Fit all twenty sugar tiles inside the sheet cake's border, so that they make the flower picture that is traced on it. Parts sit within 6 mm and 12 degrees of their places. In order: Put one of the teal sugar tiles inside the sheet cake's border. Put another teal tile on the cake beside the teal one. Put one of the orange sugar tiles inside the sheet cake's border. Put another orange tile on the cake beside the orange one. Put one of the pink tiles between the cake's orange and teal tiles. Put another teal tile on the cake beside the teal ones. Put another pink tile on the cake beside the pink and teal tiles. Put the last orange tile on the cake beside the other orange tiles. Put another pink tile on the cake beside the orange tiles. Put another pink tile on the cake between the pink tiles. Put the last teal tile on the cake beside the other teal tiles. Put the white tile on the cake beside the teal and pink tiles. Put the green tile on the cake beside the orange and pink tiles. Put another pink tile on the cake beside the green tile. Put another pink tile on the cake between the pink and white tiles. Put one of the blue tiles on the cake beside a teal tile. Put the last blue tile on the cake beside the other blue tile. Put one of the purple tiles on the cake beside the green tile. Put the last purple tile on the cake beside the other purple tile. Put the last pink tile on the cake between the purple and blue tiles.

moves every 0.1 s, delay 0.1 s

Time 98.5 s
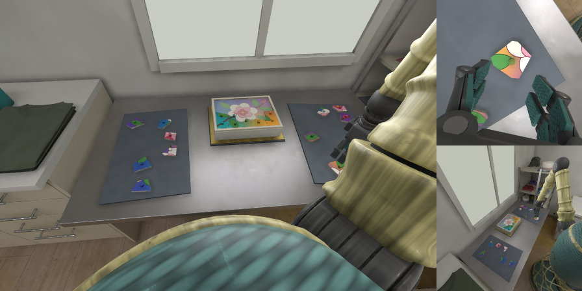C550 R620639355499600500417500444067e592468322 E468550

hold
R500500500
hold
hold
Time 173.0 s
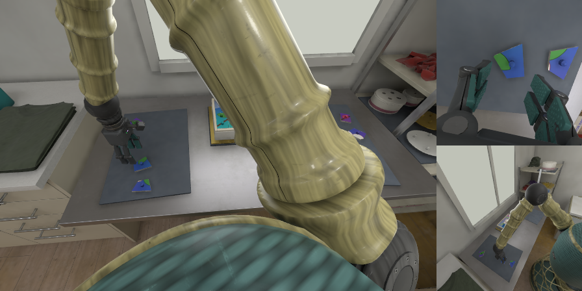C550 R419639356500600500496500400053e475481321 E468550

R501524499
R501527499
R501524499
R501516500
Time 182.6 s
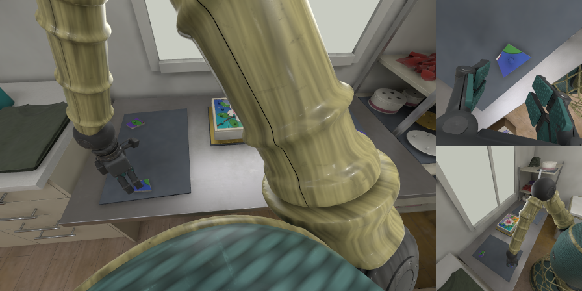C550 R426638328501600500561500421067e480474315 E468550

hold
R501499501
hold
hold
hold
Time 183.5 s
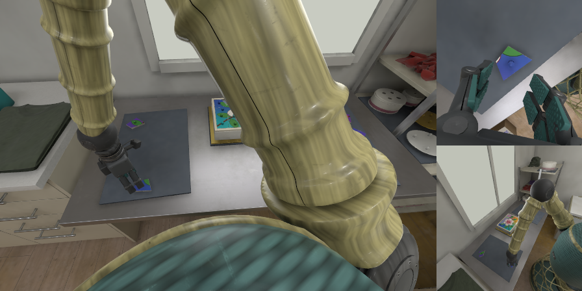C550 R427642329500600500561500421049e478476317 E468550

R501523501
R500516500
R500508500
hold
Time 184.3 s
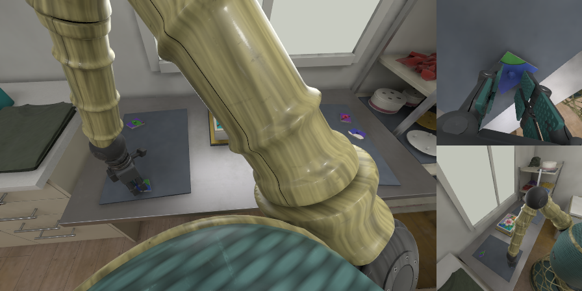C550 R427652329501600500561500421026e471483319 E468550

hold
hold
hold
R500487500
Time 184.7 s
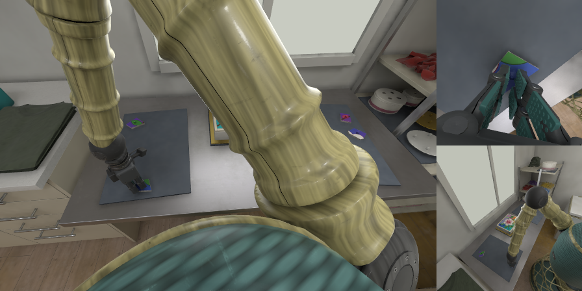C550 R427652329501600500561500421011e471483319 E468550

R500473501
R503456503500502501500e533471492
R507447508500507500500
R517451521500517500500
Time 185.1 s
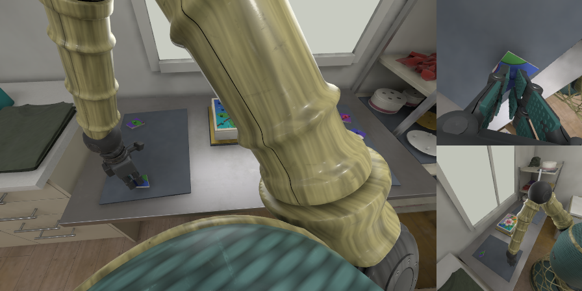C550 R428641330500600500560500420011e479476317 E468550

R527464534499526500500
R533481542499532500500
R535493545500534499500
R536499545500535499500
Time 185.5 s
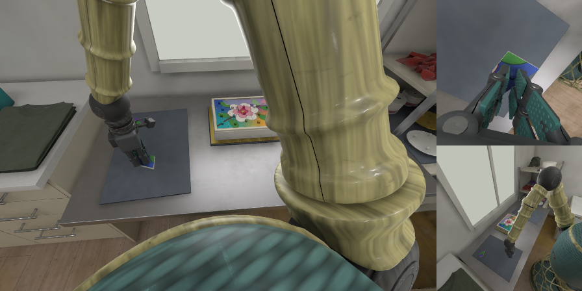C550 R437625342499600500530500404011e495466316 E468550

R535500545500535499500
R537500546500536499500
R537501546501536499500
R536500545501535499500
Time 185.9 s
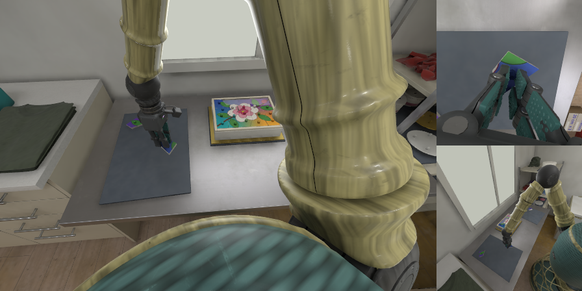C550 R453625362500600499478499403011e500466320 E468550

R536500545501535499500
R537501546501536499500
R536501546501536500500
R535500545501535500500
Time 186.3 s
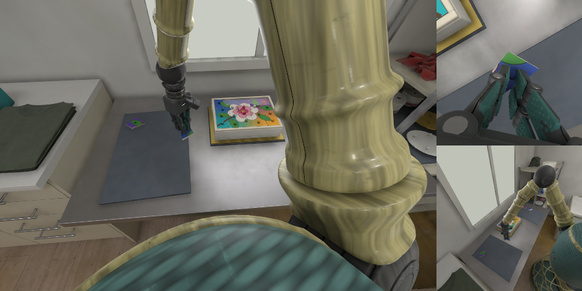C550 R469625381500600499432499427011e503468325 E468550

R536500545500535499500e494510512
R537500545500535499500
R535500545501535499500
R536500545501535499500
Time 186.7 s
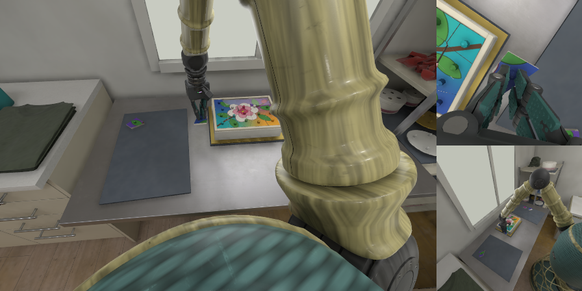C550 R484625400499600499404499471011e503472331 E468550

R536500545501535499500
R535500544501535499500
R535500544501535499500
R535499545501535500500
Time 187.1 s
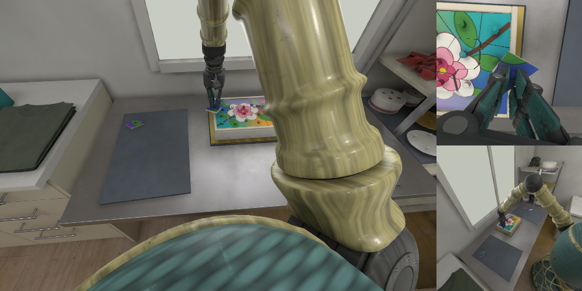C550 R499625419500600499403500523011e501479339 E468550

R534501543501533500500
R531505538501530500500
R525511531500525499500
R515517519500515499500
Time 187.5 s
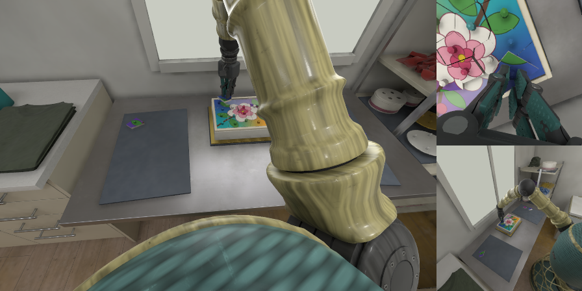C550 R514626438499600500426500567011e501488350 E468550

R505521507501506500500
R501514500
hold
hold
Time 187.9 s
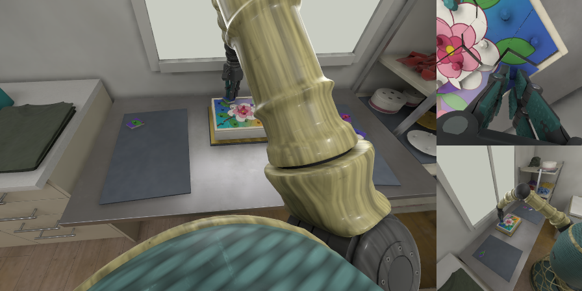C550 R518633443499600499436500577011e501495356 E468550

hold
hold
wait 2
R499499499
hold
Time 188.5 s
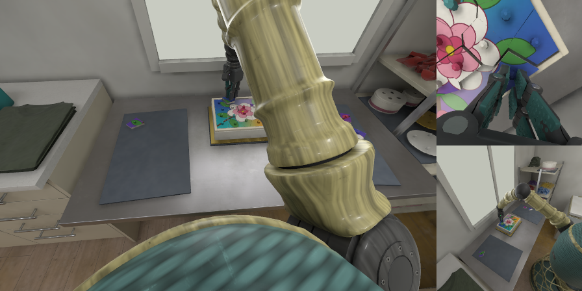C550 R518633443499600500436500577011e501495356 E468550

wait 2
R500500500
R500502500
R500505499
R500506499
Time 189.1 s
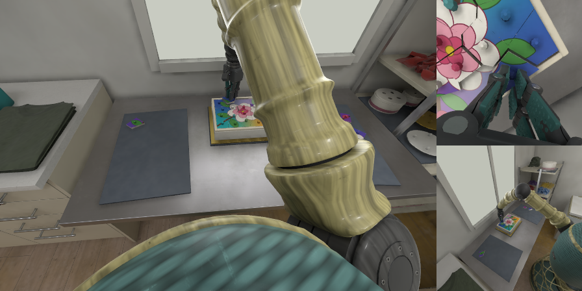C550 R518633443499600500436500577011e501495356 E468550

R499505500
R498503500
R498502500
R499503499
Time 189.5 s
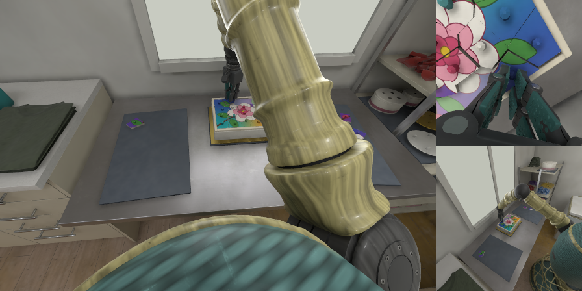C550 R518636443499600500436500577011e501496357 E468550

hold
hold
hold
R500500500500500500510
hold
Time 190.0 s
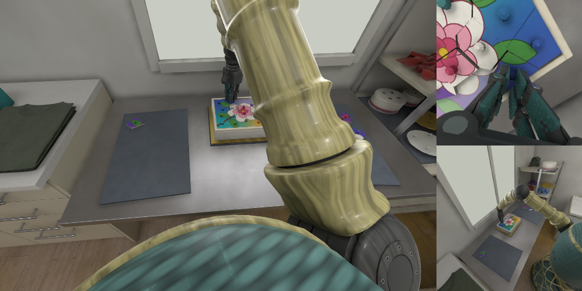C550 R517636443499600500436500577011e501497357 E468550

hold
hold
R500493500
R500481500
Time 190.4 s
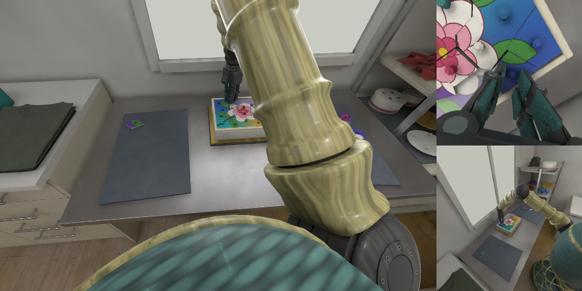C550 R517637443499600500436500577022e501497357 E468550

R508473499e500487489
R521471497e508484490
R537479496500499499513
R552491497500498499500
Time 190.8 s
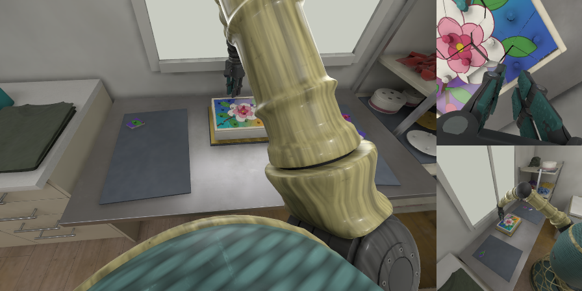C550 R522627442500600500436500577022e502492354 E468550

R560499496499498499526
R562500495
R562499495500498500515
R562499494
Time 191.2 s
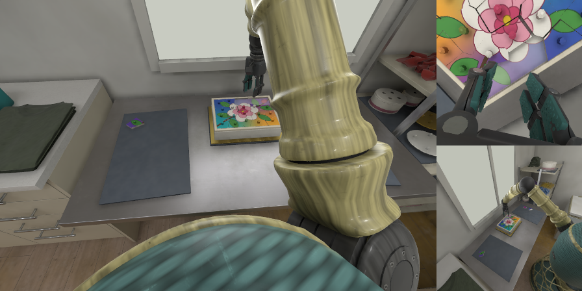C550 R545625440500600500434501575048e517488355 E468550

R563499494500498499507
R563500495
R562499495500498499500
R562499495
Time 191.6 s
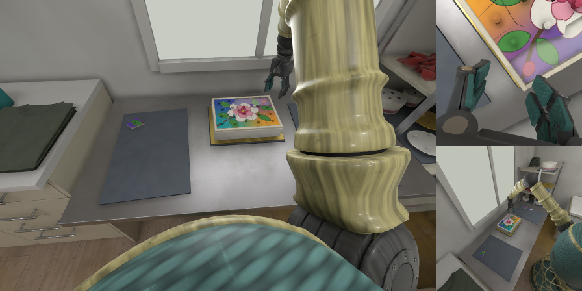C550 R572625438500600500432500573067e536486358 E468550

R562499494500498500500
R562499495
R562499495500499499500e536506502
R561499494500498499500e535508502
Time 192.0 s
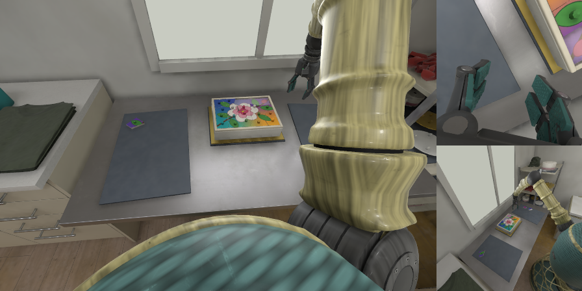C550 R599625436499600500430500571067e555487359 E468550

R561499494500498499500
R561499495
R562500495500498499500
R561500494
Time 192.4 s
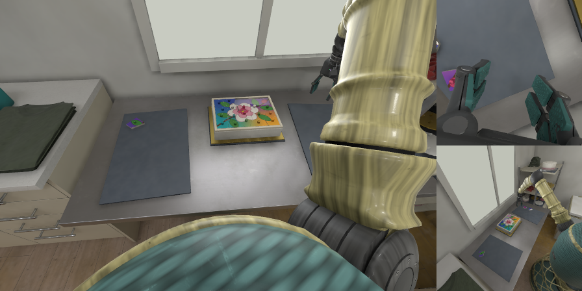C550 R626625434500600500428500570067e571491359 E468550

R560499494501498499500
R560499494
R553505495500499500500
R541513496500499500500
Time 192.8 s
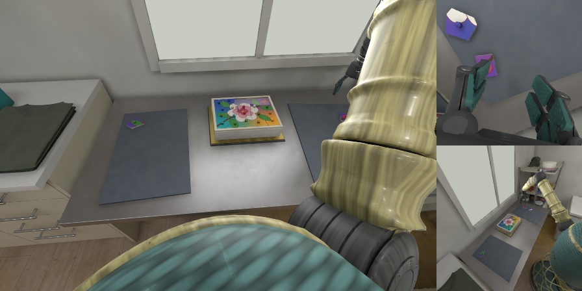C550 R649625432500600500426500567067e589497357 E468550

R527520497500499499500
R515523498
R505521498
R499514497
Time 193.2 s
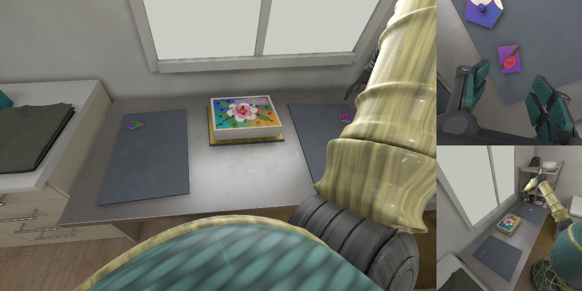C550 R664633430500600499425500567067e597505357 E468550

R495506496
R493499496
hold
hold
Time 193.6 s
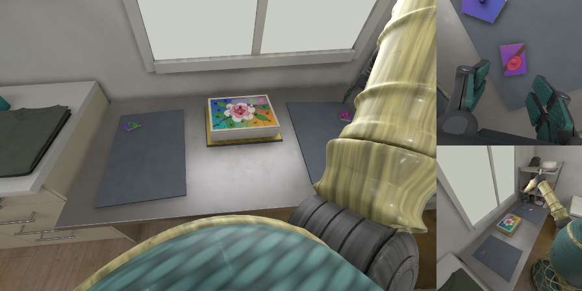C550 R660641427500600499425500567067e589504354 E468550

R492494498
R492501498500499500464
R494510498
R496521497
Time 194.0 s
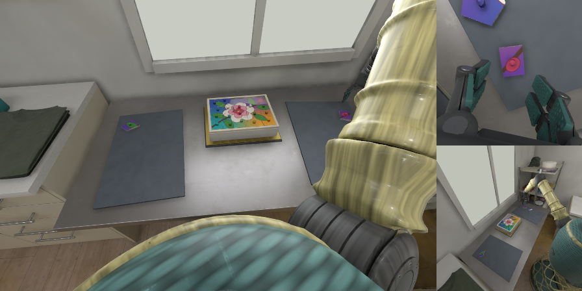C551 R657640425500600500425500566066e586501352 E468550

R497529498500500500500
R500529500
R502523501
R501516501
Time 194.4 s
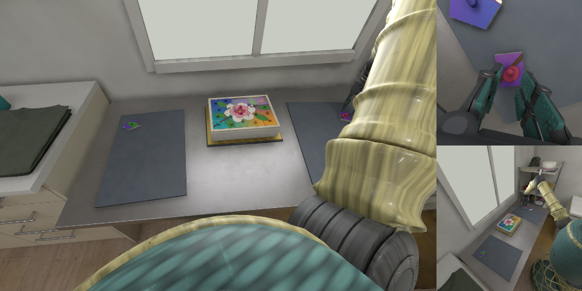C550 R659648425501600500425501566031e592507356 E468550

hold
hold
hold
R499501500500500500478
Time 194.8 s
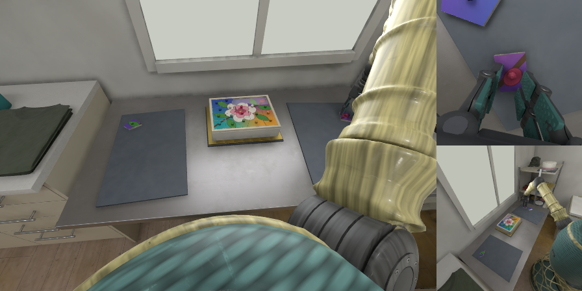C550 R661652426500600500425500566031e595511358 E468550

hold
hold
hold
hold
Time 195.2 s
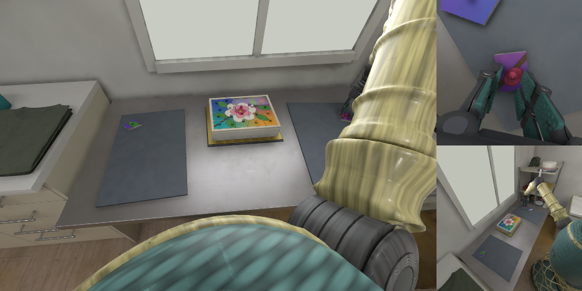C550 R661652426500600500425500566031e595511358 E468550

hold
hold
hold
hold
hold
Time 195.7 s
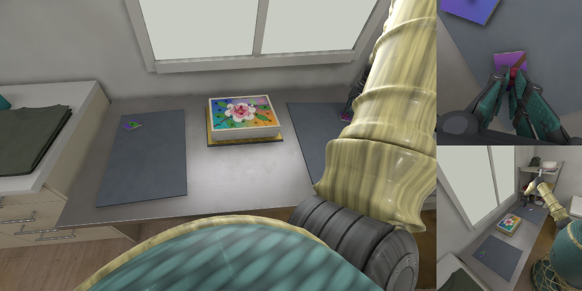C550 R660652426500600500425500566011e595511358 E468550

hold
hold
R496500500
hold
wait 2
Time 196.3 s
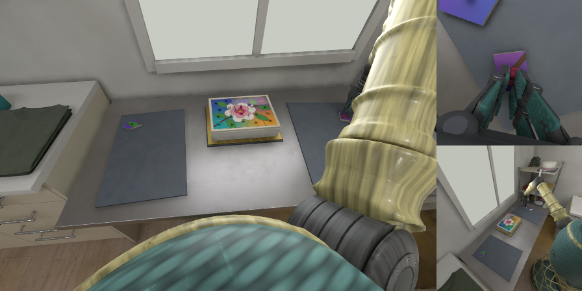C550 R660652426500600500425500566011e594510358 E468550

R498487499
R497472500
R493455501
R486446501500499500500
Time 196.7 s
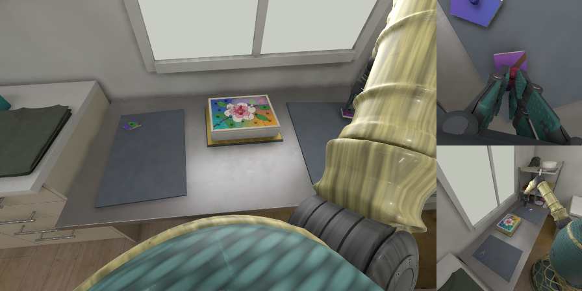C550 R659645426500600500425500566011e592507356 E468550

R469449503500497499500
R452460505500495499500
R439477507499493500500
R434491508499493500500
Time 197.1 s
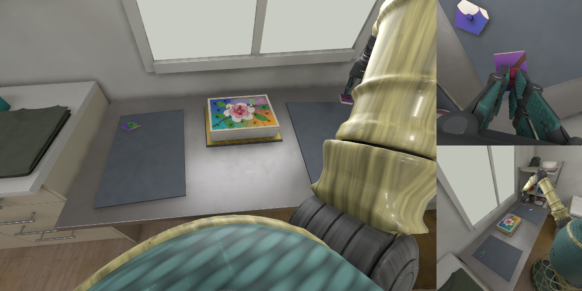C551 R644626427501600500422500563011e578492349 E468550

R433499510500493500500
R435503511500493501500
R437504511499493501500
R439505511499493501500
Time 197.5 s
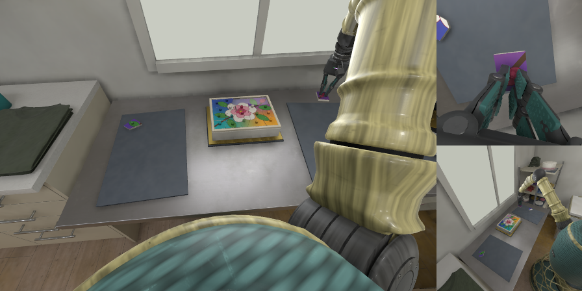C550 R619624432502600500416501554011e568486352 E468550

R440506512500493502500
R441507513500493502500
R444507513500494502500
R441504510500494501500
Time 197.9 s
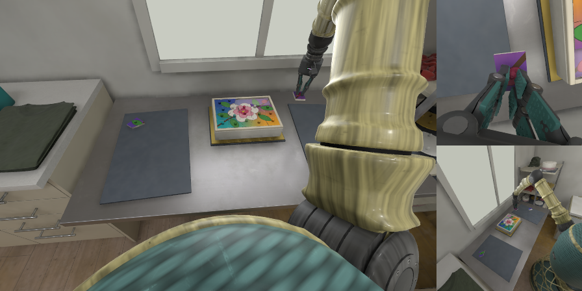C550 R596625439501600500411501545011e559487358 E468550

R436498507500493500500
R433496506500493500500e462500501
R439501505500494500500
R452509505500495500500
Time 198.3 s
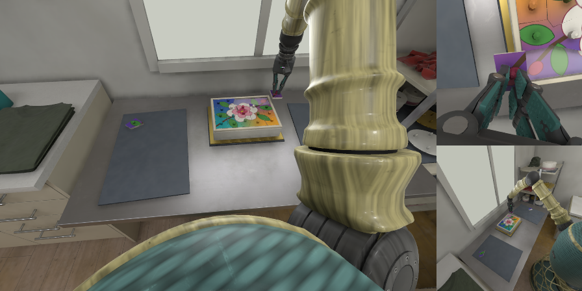C550 R568625442501600500407501536011e542486357 E468550

R475518504
R495524503
R503517501
hold
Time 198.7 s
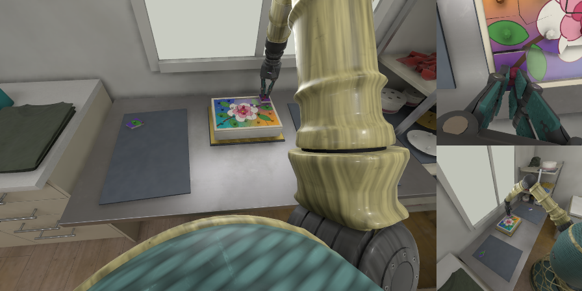C550 R560632444501600500406501533011e537490361 E468550

R498496498
R498497498
hold
R502502500
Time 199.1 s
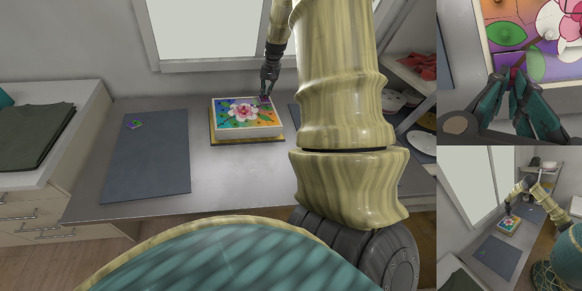C550 R560633445501600500406501533011e538491362 E468550

R502500499
R502499499
R503500499
hold
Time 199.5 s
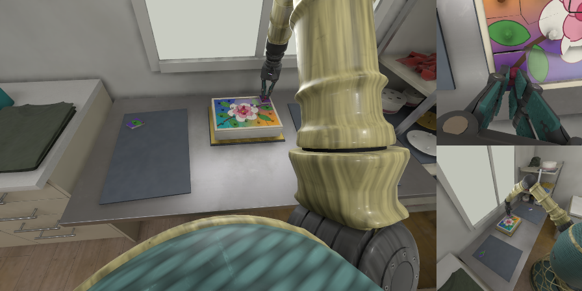C550 R561633445501600500406501533011e538491362 E468550

hold
hold
hold
hold
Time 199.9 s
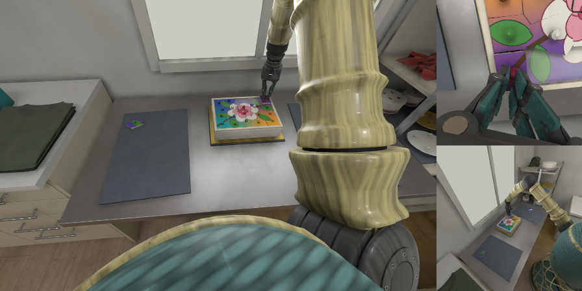C550 R561633444501600500406501533011e539491362 E468550

R499500500
R498502500
R499504499
R501504499
R502503500
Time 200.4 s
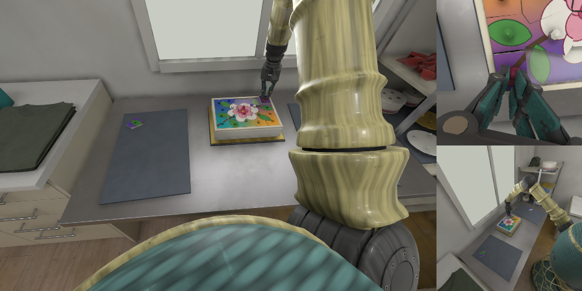C550 R561634444501600500406501533011e538492363 E468550

R501503500
R500503500
hold
hold
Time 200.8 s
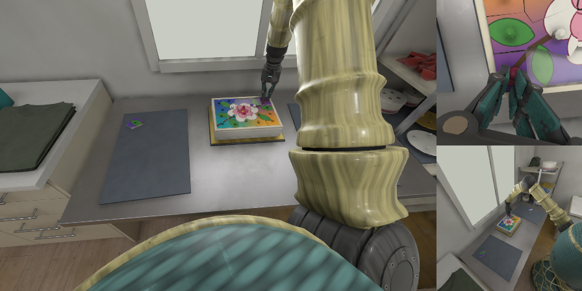C550 R561636444501600500406501534011e539493364 E468550

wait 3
R499498499
R498497499
R498497499
hold
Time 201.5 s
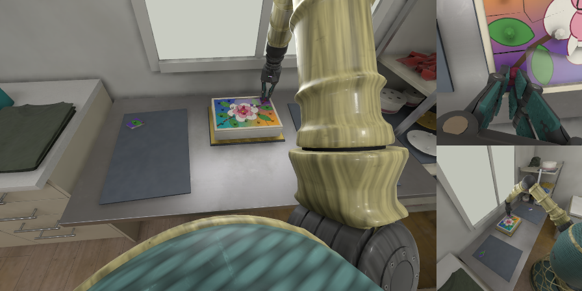C550 R561636444501600500406501534011e539492363 E468550

hold
R500498499
R499497499500500500510
R499497500
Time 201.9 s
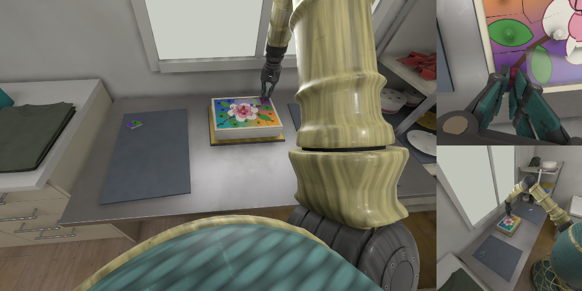C550 R561636444501600500406501533011e538492363 E468550

hold
hold
R500498499
R499487499
R496475499
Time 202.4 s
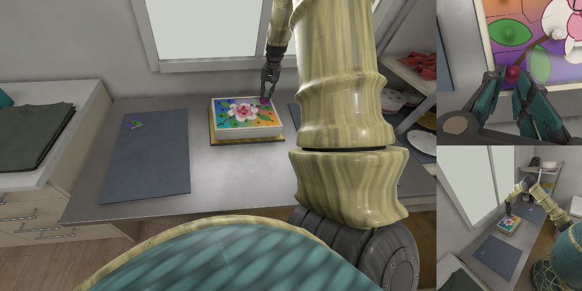C550 R561635444501600500406501533022e538492363 E468550

R483472497500498501500
R467477494500495501513
R451487493500493500500
R441496492500491500523
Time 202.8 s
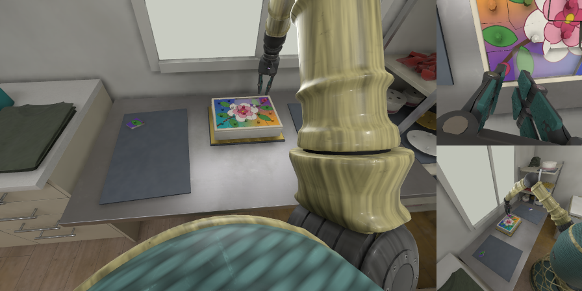C550 R554625443500600500405500530025e535486357 E468550

R437500491499491500500
R436500491500491500515
R436499491500491501500
R437499490500491501508
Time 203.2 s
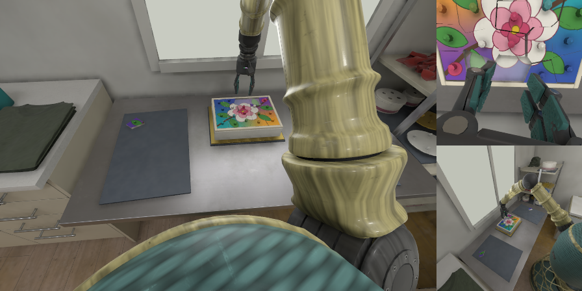C550 R528624440500600500402500518059e521484353 E468550

R437500490500491501500e466502490
R436500491500491500500e465504490
R435499491500491500500e468504490
R437499491500491501500e471505491
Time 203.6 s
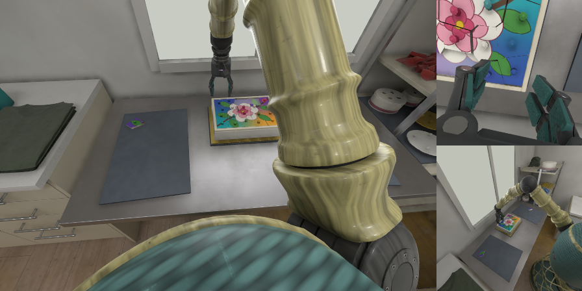C550 R501624436500600500400500504067e506484348 E468550

R438500491500491501500
R438500491500491501500
R438500491500491501500
R438500491500491500500
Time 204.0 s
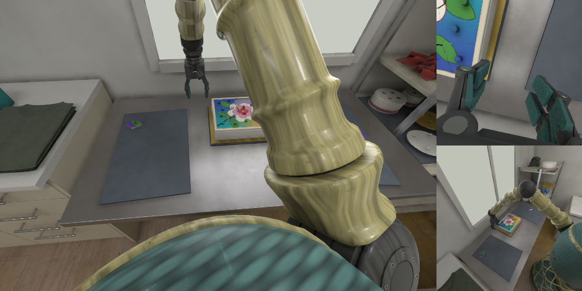C550 R474624432500600500400500491067e493487344 E468550

R438500491500491500500
R436499491500491501500
R437500490500491501500
R438500491500491501500
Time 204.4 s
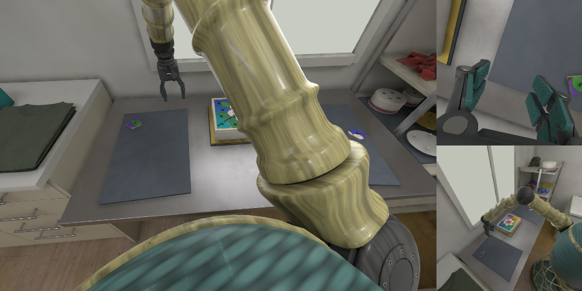C550 R447624429500600500403500477067e481492341 E468550

R438500491500491500500
R438500491500491500500
R437500491500491501500
R439503491500491501500e482523503
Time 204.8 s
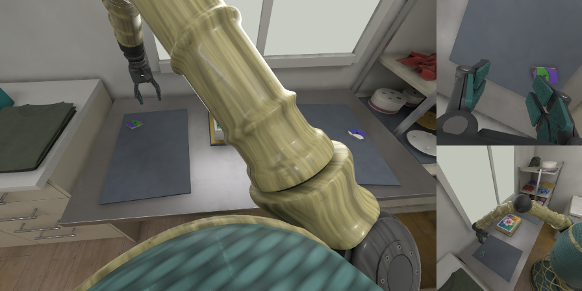C550 R420624425501600500407501464067e469500338 E468550

R447515492500492501500e485528508
R458528494500494501500
R476533497500496501500
R491527499
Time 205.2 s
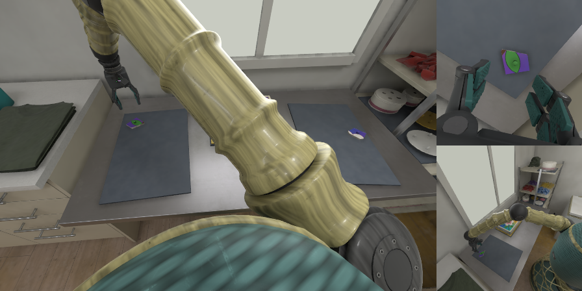C550 R397630422500600499411500454067e461512340 E468550

R500515500
R500504499
hold
R500500500
